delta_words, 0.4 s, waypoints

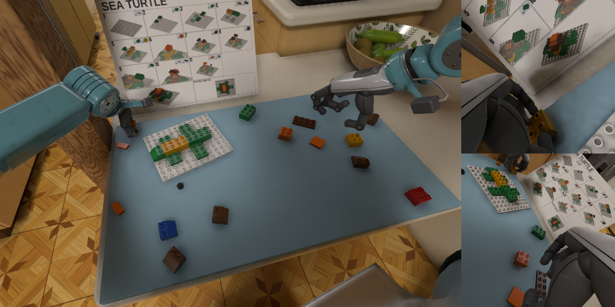R 224 335 351, 0 100 0, -76 0 66, 26, tips 16 19 106, 16 76 108, 7 44 74. L -278 444 440, 0 100 0, 37 0 -93, 18, tips 17 -22 106, 17 -67 108, 6 -43 74. Base. Head -24 52. Camera 470, 0 79 61, 100 0 0

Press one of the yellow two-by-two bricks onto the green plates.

R close 1t500500500i500500500m500500500 L up 6 away 1 close 18t501490498i501509496m500500495 B500500500
